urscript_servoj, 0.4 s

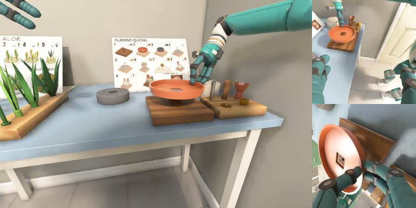R joints 67 75 -40 56 117 -95 82, 531 -423 893, -4 58 -81, 7 -81 -58, 0, tips 0 -11 144, 12 6 146, -12 6 145. L joints 76 44 -21 98 -70 88 -127, 460 22 1061, -22 -79 -58, -97 24 4, 126, tips 0 75 145, 12 -74 147, -12 -74 147. Torso joints 430. Base. Head -31 22. Camera 183 -48 1003, 80 -48 -37, -51 -86 0
servoj([1.1718, 1.3047, -0.6990, 0.9835, 2.0438, -1.6522, 1.4298]) # right
rq_move(255) # right
set_thumb([0.000, -0.011, 0.144]) # right
set_index([0.012, 0.006, 0.146]) # right
set_middle([-0.012, 0.006, 0.145]) # right
servoj([1.3237, 0.7602, -0.3635, 1.7113, -1.2253, 1.5391, -2.2226]) # left
rq_move(0) # left
set_thumb([0.000, 0.075, 0.145]) # left
set_index([0.012, -0.074, 0.147]) # left
set_middle([-0.012, -0.074, 0.147]) # left
set_torso([0.430])
set_base([0.000, 0.000, 0.0000])
set_head([-0.5402, 0.3818])

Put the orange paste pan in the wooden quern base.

servoj([1.1588, 1.3004, -0.6980, 0.9822, 2.0429, -1.6381, 1.4280]) # right
set_thumb([0.000, 0.015, 0.128]) # right
set_index([0.012, -0.014, 0.135]) # right
set_middle([-0.012, -0.013, 0.136]) # right
servoj([1.3228, 0.7606, -0.3632, 1.7119, -1.2252, 1.5389, -2.2228]) # left
